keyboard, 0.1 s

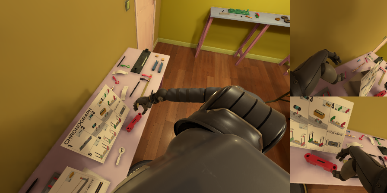R -37 696 375, -20 94 -28, -81 0 58, 39, tips 15 20 124, 24 74 125, 6 74 125, -10 40 66, -22 39 60. L -497 432 3, 48 58 66, 82 -1 -58, 38, tips 15 -20 124, 24 -73 126, 6 -73 125, -10 -40 66, -21 -39 59. Base. Head -40 54. Camera 774, 0 81 58, 100 0 0

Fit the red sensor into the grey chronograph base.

R> a5 f7 s6 x1
